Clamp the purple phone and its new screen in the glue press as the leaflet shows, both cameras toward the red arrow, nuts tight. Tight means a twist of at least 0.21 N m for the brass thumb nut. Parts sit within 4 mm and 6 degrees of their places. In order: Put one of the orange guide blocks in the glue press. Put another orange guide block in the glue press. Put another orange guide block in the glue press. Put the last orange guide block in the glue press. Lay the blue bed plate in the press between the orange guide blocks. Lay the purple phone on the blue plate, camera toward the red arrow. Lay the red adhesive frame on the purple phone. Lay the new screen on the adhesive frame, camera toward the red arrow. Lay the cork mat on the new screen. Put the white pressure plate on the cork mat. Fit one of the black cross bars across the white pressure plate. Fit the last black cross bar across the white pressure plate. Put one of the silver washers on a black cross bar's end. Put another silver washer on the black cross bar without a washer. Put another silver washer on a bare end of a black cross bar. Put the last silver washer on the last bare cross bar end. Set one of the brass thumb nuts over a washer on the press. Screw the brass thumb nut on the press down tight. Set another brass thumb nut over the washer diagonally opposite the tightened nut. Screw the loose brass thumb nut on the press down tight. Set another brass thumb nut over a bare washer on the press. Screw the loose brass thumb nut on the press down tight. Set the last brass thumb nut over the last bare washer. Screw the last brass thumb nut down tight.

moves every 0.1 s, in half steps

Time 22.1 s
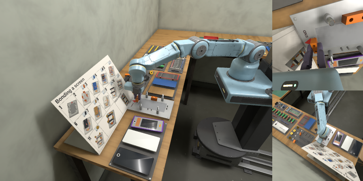C537 R498650424501600501594500466013e575583448

R500510500
R500508500
R500510500
R500508500
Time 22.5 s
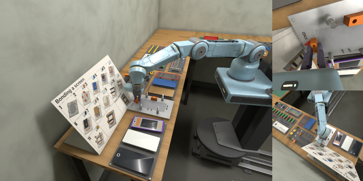C537 R498653424501600501594500466013e574585448

hold
R500502500
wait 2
R500502500500500500510
R500502500500500500507
hold
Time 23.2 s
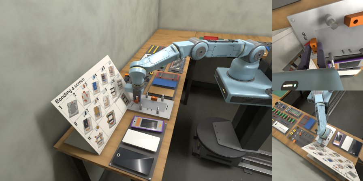C537 R498653424501600501594500466020e574585448

hold
hold
R502498499
R504482499
R502454499
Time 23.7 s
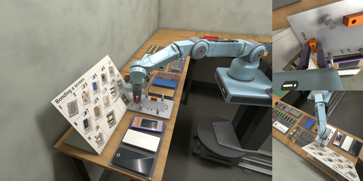C537 R499652424501600501594500466020e575583448

R500442516502508500504
R501452546502522499500
R502468577503536497500
R501488597505546495500
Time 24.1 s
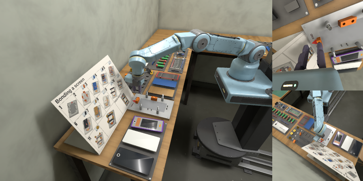C537 R499641433502600503588500452024e576574453

R501498605507550496500
R502502608505550495500
R502502608505550495500
R500504607506552493500
